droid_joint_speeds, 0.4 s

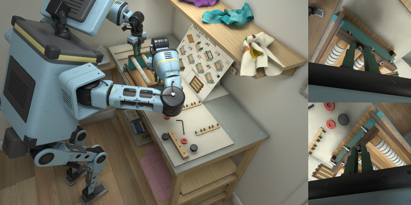R joints 114 56 -72 116 -87 103 -155, 455 -264 168, 0 0 -100, -58 81 0, 9. L joints 137 8 -109 76 -69 79 157, 556 17 152, 0 0 -100, 100 7 0, 20. Torso joints 367. Base. Camera -256 -940 992, 50 49 -71, 72 -69 3

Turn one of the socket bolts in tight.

[-0.03, 0.00, -0.01, 0.01, -0.03, -0.03, 0.00, 1.00, 0.00, 0.00, 0.00, 0.00, 0.00, 0.00, 0.00, 0.82, 0.000, 0.000, 0.000, 0.000]
